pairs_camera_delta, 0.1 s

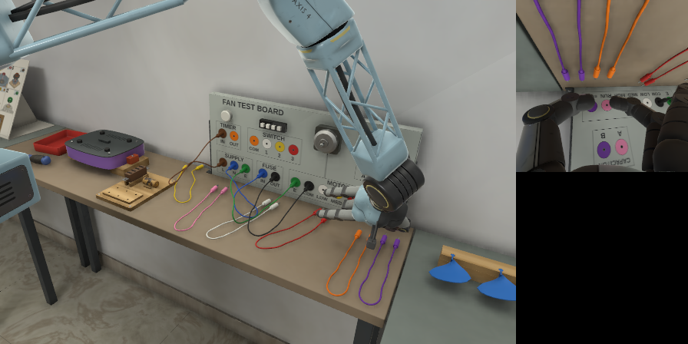R 290 123 938, 14 37 92, -92 -30 26, 23, tips 0 -24 158, 30 124 158, 0 22 160, -30 125 157. Camera 601, 2 -89 -45

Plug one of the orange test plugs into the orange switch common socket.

position x=+4 y=-2 z=+4 rotation rx=+0.1 ry=+0.7 rz=-0.2 grip=-1 thumb thumb_x=+0 thumb_y=+0 thumb_z=+0 index index_x=+0 index_y=+3 index_z=-3 middle middle_x=+0 middle_y=+0 middle_z=+0 ring ring_x=+0 ring_y=+0 ring_z=+0
